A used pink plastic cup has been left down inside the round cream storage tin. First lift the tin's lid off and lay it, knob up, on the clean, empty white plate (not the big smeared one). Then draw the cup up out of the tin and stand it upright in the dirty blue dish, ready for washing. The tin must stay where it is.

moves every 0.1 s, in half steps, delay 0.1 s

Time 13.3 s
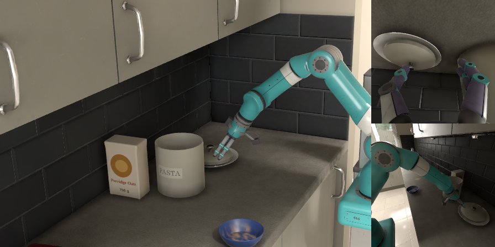C519 R527689710449583520471506404088t500449622i510551623m490551623e602602673

R466514414493462501500
R452514421495462502500
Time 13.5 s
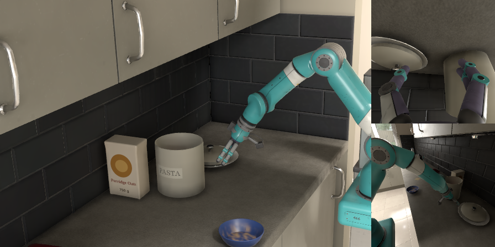C519 R525690703447584514480504402088t500449622i510551623m490551623e601603671

R446514433495468502500
R446512447495474502500
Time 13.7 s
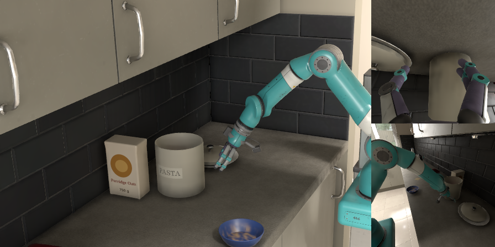C519 R520691695445583506493502400088t500449622i510551623m490551623e598605670

R451508465496484503500
R457506479497492501500
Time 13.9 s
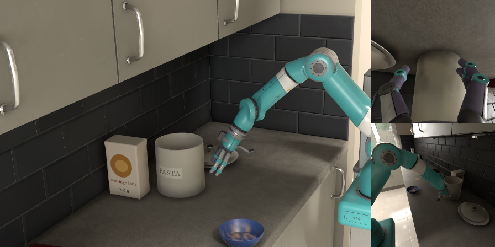C519 R514693690445583500502501400088t500449622i510551623m490551623e595607670

R465504490
R471502495
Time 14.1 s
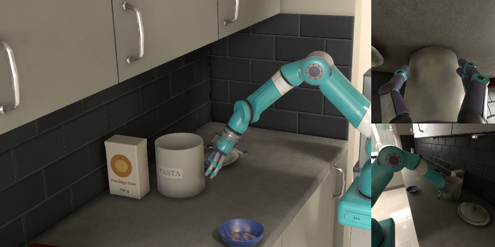C519 R510693688445583498503500400088t500449622i510551623m490551623e592609670

R475500497
R479500497
